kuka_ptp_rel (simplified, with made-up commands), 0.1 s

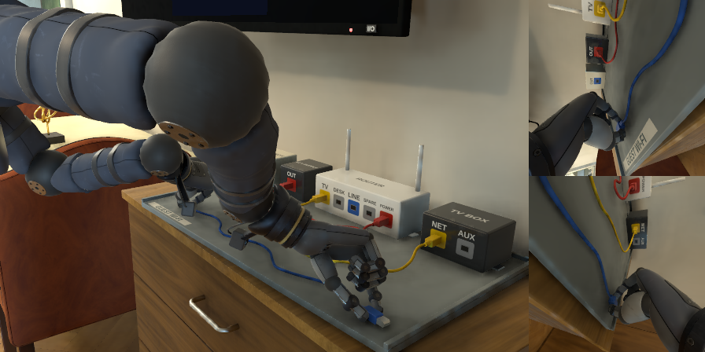R joints 87 72 -126 117 10 -77 65, 461 -476 876, 0 -70 -72, 100 -4 4, 2, tips 14 35 125, 15 62 126, 6 43 75, -10 40 66, -21 39 60. L joints 32 -2 -64 93 -31 -115 28, 485 38 875, 7 69 -72, -100 6 -4, 4, tips 14 -33 124, 16 -61 126, 7 -43 74, -10 -40 66, -21 -39 60. Torso joints 717. Base. Camera -27 -876 1247, 59 75 -29, 79 -61 0

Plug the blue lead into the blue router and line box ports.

R: PTP_REL {A1 0.78, A2 1.24, A3 0.21, A4 1.25, A5 -0.41, A6 0.80, A7 -1.75}
R: GRIP(0.6)
R: SET_thumb({thumb_x 1.4, thumb_y 10.9, thumb_z -5.5})
R: SET_index({index_x 2.4, index_y -10.4, index_z -5.9})
R: SET_middle({middle_x 0.0, middle_y 0.0, middle_z -1.0})
R: SET_ring({ring_x 0.0, ring_y 0.0, ring_z -1.6})
R: SET_little({little_x 0.4, little_y 0.5, little_z -1.0})
L: PTP_REL {A1 0.36, A2 0.45, A3 -0.01, A4 1.56, A5 0.34, A6 -0.11, A7 -1.31}
L: GRIP(0.0)
L: SET_thumb({thumb_x 0.6, thumb_y -4.0, thumb_z -1.8})
L: SET_index({index_x 0.5, index_y 7.5, index_z -2.5})
L: SET_middle({middle_x 0.0, middle_y -0.5, middle_z -1.1})
L: SET_little({little_x -0.5, little_y 0.0, little_z -1.3})
